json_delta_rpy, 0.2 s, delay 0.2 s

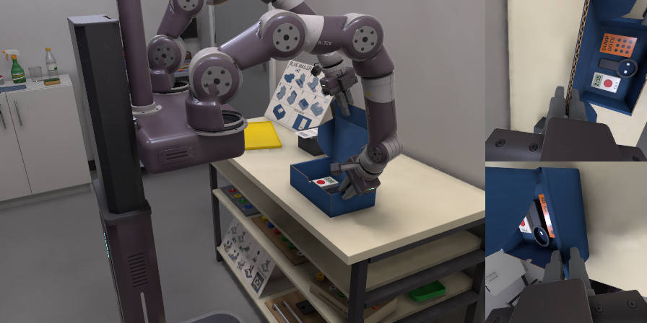R 436 -165 79, 2 61 -80, -3 -79 -61, 14. L 548 -10 258, 33 -13 -94, -94 5 -34, 8. Base. Camera -246 -1017 635, 37 84 -39, 91 -41 -4

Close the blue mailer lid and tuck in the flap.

{"right": {"position": {"x": -0.3, "y": 0.1, "z": -0.1}, "grip": 0.13}, "left": {"position": {"x": -2.6, "y": -2.4, "z": -1.6}, "rotation": {"roll": -2.4, "pitch": -6.5, "yaw": -1.0}}}
